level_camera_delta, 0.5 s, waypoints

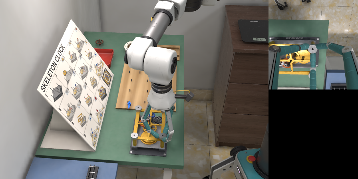R 73 869 793, 3 100 -1, -58 1 -82, 18, tips 0 -17 198, 13 7 198, -12 6 198. Base. Camera 946, -1 65 76, 100 2 0

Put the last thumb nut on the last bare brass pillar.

R500504501500558500485t500518494i480484490m519486491 B500500500
